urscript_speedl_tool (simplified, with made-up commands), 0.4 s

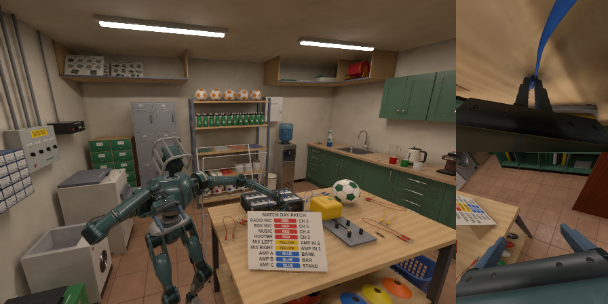R -264 529 792, 55 70 -47, -65 1 -76, 110. L 459 844 1257, 48 83 -28, 50 0 87, 12. Base. Camera 862, 0 23 97, 100 1 0

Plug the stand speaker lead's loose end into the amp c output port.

right: speedl(in_tool([0.000, 0.000, 0.000, 0.00, 0.00, 0.00]), a=5)
right: rq_move(0)
left: speedl(in_tool([-0.058, -0.008, -0.101, -0.01, -0.02, 0.09]), a=5)
left: rq_move(255)
set_base([0.000, 0.000, 0.000])
